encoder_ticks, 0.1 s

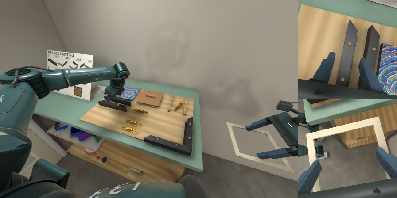R joints 51 64 -43 102 -78 88 -58, 438 -275 98, 0 50 -87, 100 0 0, 105. L joints 91 54 -97 93 -113 102 128, 493 395 83, 0 49 -87, 100 0 1, 46. Torso joints 380. Base. Camera 110 28 460, 74 26 -62, 33 -94 0
2624,2780,1563,3204,1164,3051,1384,105,3082,2660,948,3107,766,3212,3507,46,380,0,0,2048

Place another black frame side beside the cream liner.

2624,2781,1563,3204,1164,3051,1384,108,3050,2653,939,3097,747,3178,3515,46,380,0,0,2048
